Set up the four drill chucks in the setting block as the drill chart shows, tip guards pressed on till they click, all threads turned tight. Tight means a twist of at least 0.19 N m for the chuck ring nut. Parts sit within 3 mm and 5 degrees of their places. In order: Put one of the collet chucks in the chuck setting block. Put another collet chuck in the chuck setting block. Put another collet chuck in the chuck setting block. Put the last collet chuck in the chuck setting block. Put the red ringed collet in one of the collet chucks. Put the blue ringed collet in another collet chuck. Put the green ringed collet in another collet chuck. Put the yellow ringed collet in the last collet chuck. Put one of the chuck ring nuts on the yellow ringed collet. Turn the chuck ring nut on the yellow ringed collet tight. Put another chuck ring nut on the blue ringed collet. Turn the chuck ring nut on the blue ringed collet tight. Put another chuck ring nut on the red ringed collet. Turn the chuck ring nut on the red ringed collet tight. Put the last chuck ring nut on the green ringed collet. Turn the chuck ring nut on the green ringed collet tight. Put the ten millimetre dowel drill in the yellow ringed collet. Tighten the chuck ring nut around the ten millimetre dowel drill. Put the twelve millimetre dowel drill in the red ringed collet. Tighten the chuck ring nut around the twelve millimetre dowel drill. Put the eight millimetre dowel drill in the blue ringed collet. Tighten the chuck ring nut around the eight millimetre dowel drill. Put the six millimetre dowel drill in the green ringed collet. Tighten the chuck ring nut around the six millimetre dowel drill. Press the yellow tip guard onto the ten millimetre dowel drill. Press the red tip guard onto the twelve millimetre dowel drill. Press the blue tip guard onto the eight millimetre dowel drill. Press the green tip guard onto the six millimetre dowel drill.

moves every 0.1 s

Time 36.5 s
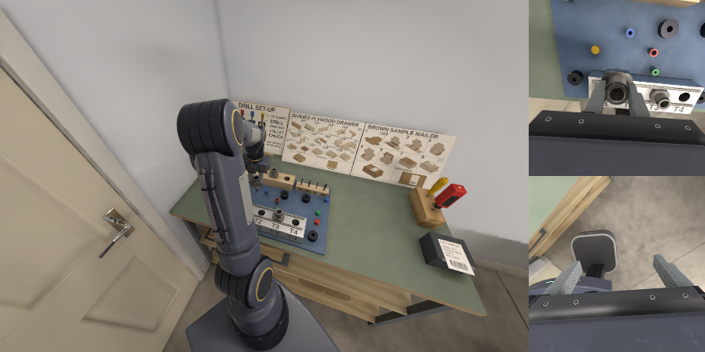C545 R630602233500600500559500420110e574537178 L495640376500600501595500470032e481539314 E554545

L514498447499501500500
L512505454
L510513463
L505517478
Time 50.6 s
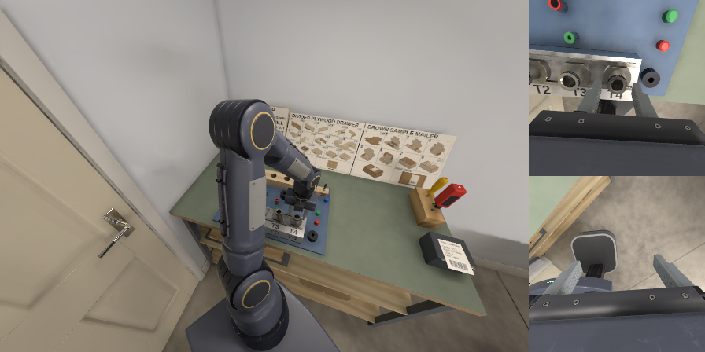C545 R630602233500600500559500420110e573537179 L537653347500600500595500468046e494539316 E554545

L487460521500500500488
L480481535
L475500545
L474511548
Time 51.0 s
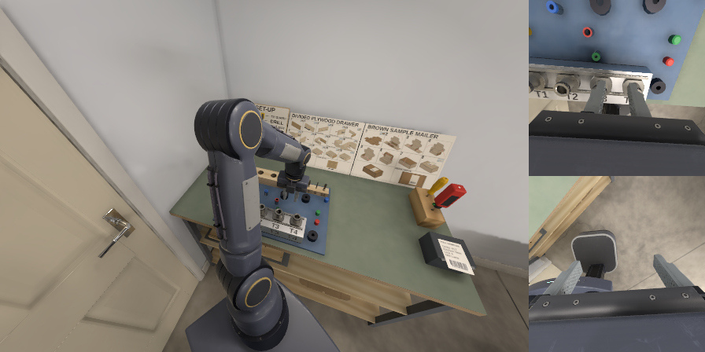C545 R630602233500600500559500420110e574537179 L529646362500600500595500468034e489538314 E554545

L475519546
L477526541
L480533534
L486540525
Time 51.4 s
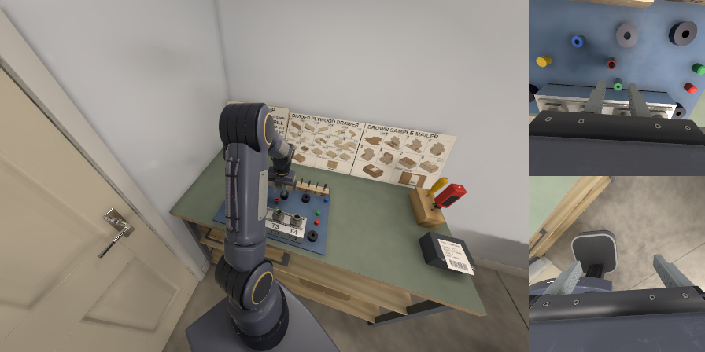C545 R630602233500600500559500420110e574536178 L520658379500600500595500468034e495544326 E554545

L492538513
L497529505
L499517500
L500508499
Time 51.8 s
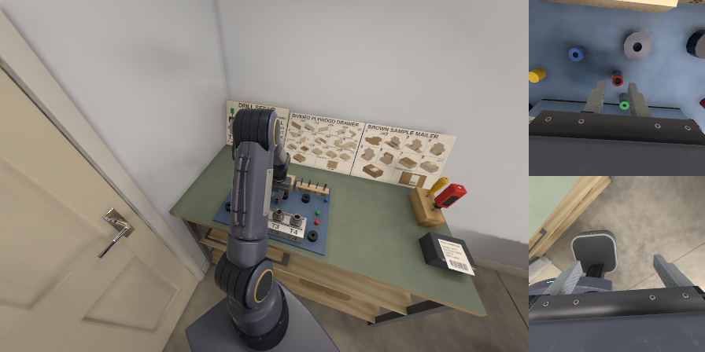C545 R630602233500600500559500420110e573536178 L519670381500600500595500468034e499551334 E554545

L500503499
hold
hold
hold
L500503499
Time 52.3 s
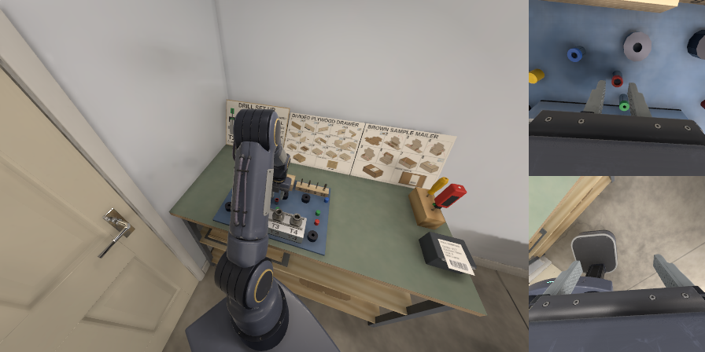C545 R630602233500600500559500420110e573536178 L519670381500600500595500468034e500551334 E554545

L500508499
L500513499
L499514499500500500466
L499510499
